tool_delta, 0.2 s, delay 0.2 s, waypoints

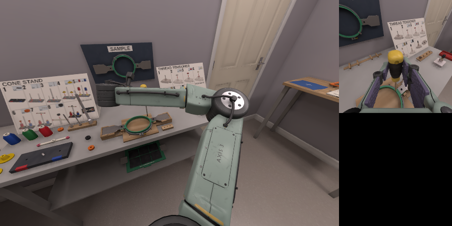R -138 263 548, 23 39 89, 97 1 -25, 32. Base. Camera 481, 0 59 81, 100 0 0

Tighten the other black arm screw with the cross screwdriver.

R493467477529500488468 B500500500
